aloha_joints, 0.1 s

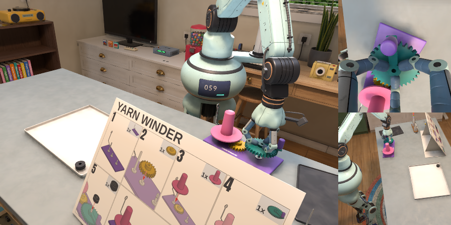R joints -13 48 92 0 36 62, 529 130 57, -1 1 -100, 67 -75 -1, 21, tips 0 -19 132, 16 7 132, -15 10 132. Torso joints 317. Base. Camera 1210 -110 515, -88 -8 -47, -11 99 4
[-0.229, 0.833, 1.602, -0.005, 0.632, 1.074, 0.15, 0.000, -0.019, 0.132, 0.016, 0.007, 0.132, -0.015, 0.010, 0.132, 0.317, 0.000, 0.000, 0.000]

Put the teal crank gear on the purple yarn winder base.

[-0.228, 0.841, 1.601, -0.004, 0.626, 1.073, 0.04, 0.000, -0.013, 0.128, 0.006, 0.003, 0.126, -0.005, 0.004, 0.126, 0.317, 0.000, 0.000, 0.000]
